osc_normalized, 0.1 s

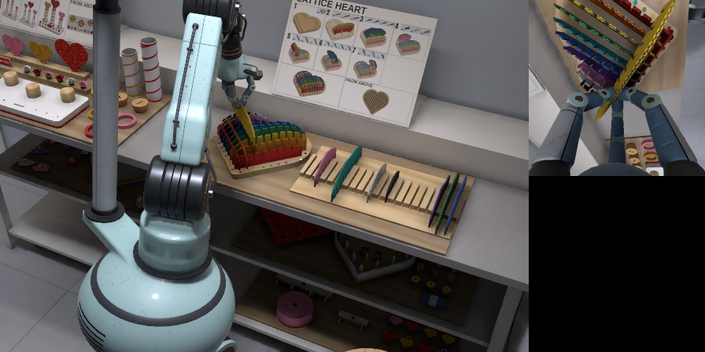R 382 364 939, 9 -4 -99, -94 33 -10, 1, tips 0 -11 146, 6 4 146, -5 4 146. Base. Camera -546 -914 1906, 49 62 -61, 78 -62 0

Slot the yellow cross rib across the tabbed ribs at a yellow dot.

[0.000, 0.000, 0.000, 0.000, 0.000, 0.000, 1.00, 0.000, 0.000, 0.000, 0.000, 0.000, 0.000, 0.000, 0.000, 0.000, 0.000, 0.000, 0.000]
